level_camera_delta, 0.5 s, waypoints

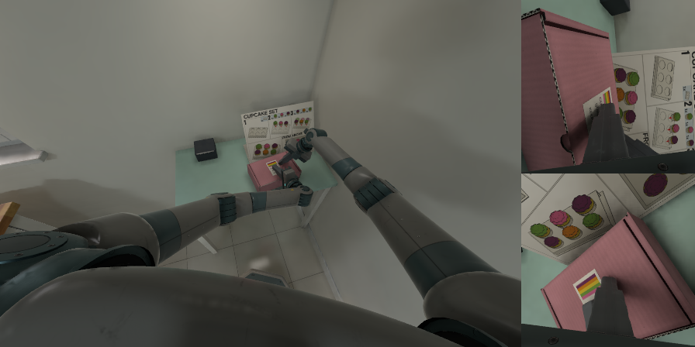R 111 732 595, -47 86 18, 81 51 -30, 0. L 76 732 559, -38 36 85, -15 -93 33, 0. Base. Head 11 54. Camera 825, 0 82 58, 100 0 0

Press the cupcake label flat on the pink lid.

R501506500500500499500 L518505464498500500501 B500500500 E499500
